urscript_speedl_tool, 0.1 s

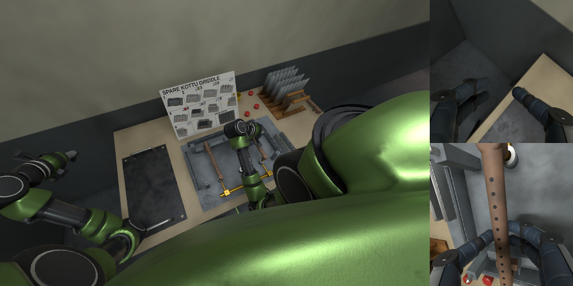R 217 679 391, 32 94 13, -87 34 -37, 15, tips 0 -17 144, 12 15 147, -12 15 146. L -557 514 187, -46 83 31, 48 -6 88, 30, tips 0 24 145, 12 -23 147, -12 -23 147. Base. Camera 770, 0 88 48, 100 0 0

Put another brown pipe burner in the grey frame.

speedl(in_tool([0.006, 0.004, 0.006, -0.18, -0.02, 0.01]), a=5) # right
rq_move(254) # right
set_thumb([0.000, 0.000, 0.000]) # right
set_index([0.000, 0.000, 0.000]) # right
set_middle([0.000, 0.000, 0.000]) # right
speedl(in_tool([0.000, 0.000, 0.000, 0.00, 0.00, 0.00]), a=5) # left
rq_move(195) # left
set_thumb([0.000, 0.000, 0.000]) # left
set_index([0.000, 0.000, 0.000]) # left
set_middle([0.000, 0.000, 0.000]) # left
set_base([0.000, 0.000, 0.00])
